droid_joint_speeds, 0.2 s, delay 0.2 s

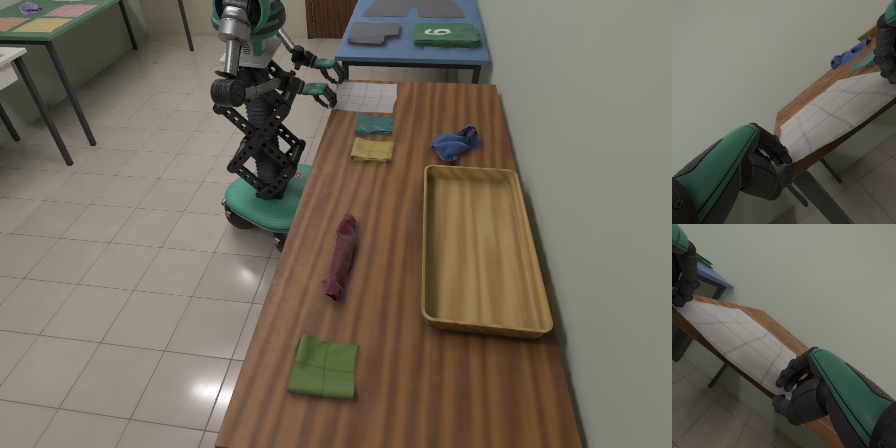R joints -7 41 -63 122 -62 -61 89, 303 -62 786, 50 6 -86, 86 9 50, 12, tips 15 34 124, 21 60 125, 4 62 125, -13 59 122, -28 61 110. L joints -32 46 -33 126 -69 -42 95, 309 157 788, 52 -5 -85, -84 10 -53, 3, tips 16 -41 121, 21 -57 124, 4 -61 124, -13 -59 122, -27 -61 109. Torso joints 300. Base. Camera 606 -1825 1680, -13 74 -66, 99 14 -3

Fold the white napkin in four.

[0.01, 0.00, 0.02, 0.01, 0.03, 0.00, -0.03, 0.98, -0.001, 0.009, 0.000, 0.000, -0.012, 0.001, 0.000, -0.014, 0.001, 0.000, -0.016, 0.000, -0.001, -0.019, 0.000, 0.01, 0.01, 0.01, 0.03, 0.05, 0.00, -0.05, 1.00, 0.000, 0.000, 0.000, -0.004, 0.007, -0.001, 0.000, 0.006, 0.001, 0.000, 0.005, 0.000, 0.000, 0.005, 0.000, 0.000, 0.000, 0.000, 0.00]
